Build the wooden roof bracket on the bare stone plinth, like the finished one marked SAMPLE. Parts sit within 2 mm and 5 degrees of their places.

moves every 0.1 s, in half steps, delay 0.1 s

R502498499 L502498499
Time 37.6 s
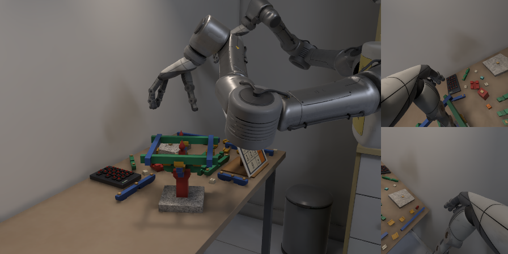C517 R541549629500600500405500530104t509490633i525612635m507613635r489613631e627547663 L490567508500600500595500470104t509510633i525388635m506387635r489387631e533552419

R502494499 L502494499
R503486497e496490498 L502486499e498488504
R503472497e497476500 L503474497e500476503
R503460497e497464500 L503460497e500464503
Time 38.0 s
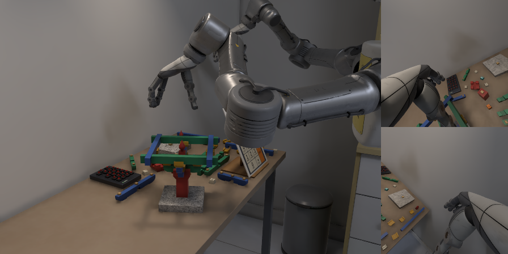C517 R541547629500600500405500530104t509490633i525612635m507613635r489613631e627546663 L489565508500600500595500470104t509510633i525388635m506387635r489387631e533551420

R503452497e496456498 L503452497e500456503
R502444499e493450498 L502444499e498450504
R502442499e493450498 L502444499e497450505
R502456499e494462499 L502456499e498460504
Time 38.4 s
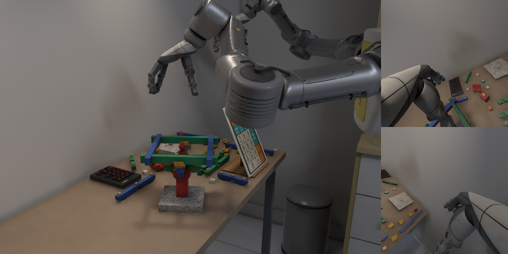C517 R541534629500600500405500530104t509490633i525612635m507613635r489613631e627533663 L490552508500600500595500470104t509510633i525388635m506387635r489387631e533538420

R502464499e496470498 L502464499e500468503
R502458499e496464498 L502458499e500462503
R503454497e497458500 L502454499e500458503
R503454497e497456500 L503452497e500456503
